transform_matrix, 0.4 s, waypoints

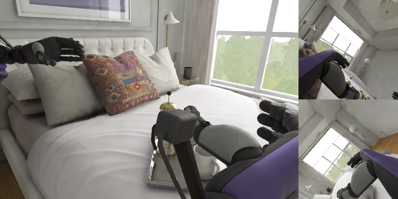R 693 -562 347, 67 74 2, 74 -67 3, 130, tips 27 4 218, 37 160 220, 7 161 219, -22 161 213, -48 163 189. L 697 244 382, 22 -95 -20, -93 -14 -35, 129, tips 26 -4 218, 37 -159 220, 7 -160 219, -22 -161 213, -48 -164 188. Camera 316 -713 504, 66 68 -33, 72 -69 2
right matrix: -0.037 0.742 0.670 0.693 0.008 -0.670 0.742 -0.562 0.999 0.033 0.019 0.347; gripper: 0.130; thumb: 0.027 0.004 0.218; index: 0.037 0.160 0.220; middle: 0.007 0.161 0.219; ring: -0.022 0.161 0.213; little: -0.048 0.163 0.189
left matrix: -0.306 -0.926 0.219 0.697 -0.264 -0.138 -0.955 0.244 0.915 -0.350 -0.202 0.382; gripper: 0.129; thumb: 0.026 -0.004 0.218; index: 0.037 -0.159 0.220; middle: 0.007 -0.160 0.219; ring: -0.022 -0.161 0.213; little: -0.048 -0.164 0.188

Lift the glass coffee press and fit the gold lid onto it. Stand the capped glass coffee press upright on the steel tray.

right matrix: -0.007 0.628 0.778 0.703 0.017 -0.778 0.628 -0.504 1.000 0.018 -0.005 0.314; gripper: 0.095; thumb: 0.027 0.023 0.218; index: 0.037 0.142 0.220; middle: 0.007 0.141 0.219; ring: -0.022 0.141 0.213; little: -0.048 0.144 0.191
left matrix: -0.339 -0.916 0.213 0.751 -0.454 -0.039 -0.890 0.194 0.824 -0.399 -0.402 0.362; gripper: 0.116; thumb: 0.027 -0.012 0.218; index: 0.037 -0.154 0.220; middle: 0.007 -0.153 0.219; ring: -0.022 -0.152 0.213; little: -0.048 -0.156 0.191
